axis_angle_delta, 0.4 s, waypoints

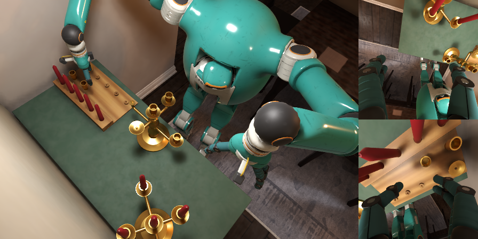R 339 -492 125, -1 1 -100, -62 -78 0, 61, tips 0 -40 145, 12 38 146, -12 38 146. L 489 208 442, 0 0 -100, 0 -100 0, 126, tips 0 75 145, 12 -74 147, -12 -74 147. Base. Camera 746 138 1014, -44 -17 -88, -52 85 10

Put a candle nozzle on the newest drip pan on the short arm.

right position: 1.5 -3.7 -4.4; rotation: -0.03 -0.01 -1.00 14.6; gripper: 6.2; thumb: 0.0 0.0 0.0; middle: 0.0 0.0 0.0
left position: 0.0 0.0 0.0
base: 0.0 0.0 0.0
